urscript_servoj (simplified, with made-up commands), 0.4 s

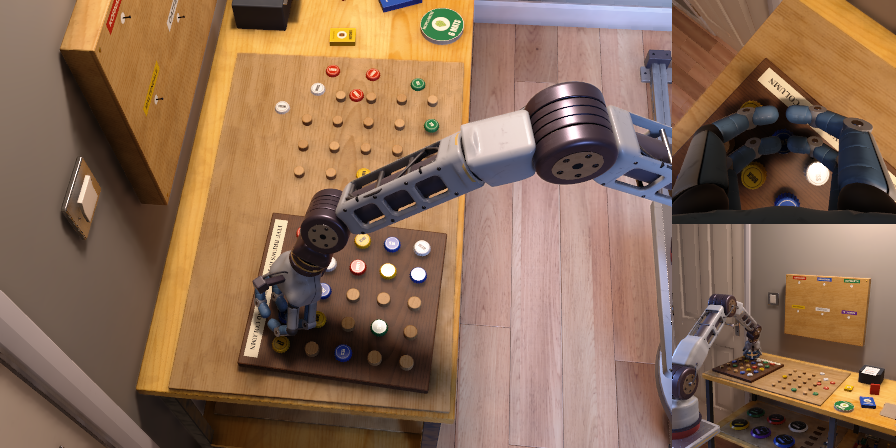R joints -10 49 76 27 32 40, 1065 201 48, 39 32 -86, 64 -77 1, 7, tips 18 -13 131, 18 10 131, -18 11 129, -18 -11 128. Torso joints 354. Base. Camera 821 720 1370, 11 -47 -88, -99 -11 -6
servoj([-0.1804, 0.8527, 1.3187, 0.4792, 0.5516, 0.6979])
rq_move(242)
set_thumb([0.018, -0.013, 0.131])
set_index([0.018, 0.010, 0.131])
set_middle([-0.018, 0.011, 0.129])
set_ring([-0.018, -0.011, 0.128])
set_torso([0.354])
set_base([0.000, 0.000, 0.0000])

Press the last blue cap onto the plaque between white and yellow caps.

servoj([-0.1802, 0.8878, 1.3270, 0.5106, 0.5239, 0.6607])
rq_move(255)
set_thumb([0.018, -0.006, 0.131])
set_index([0.018, 0.004, 0.131])
set_middle([-0.018, 0.008, 0.131])
set_ring([-0.018, -0.009, 0.131])
set_base([0.000, 0.000, 0.0003])
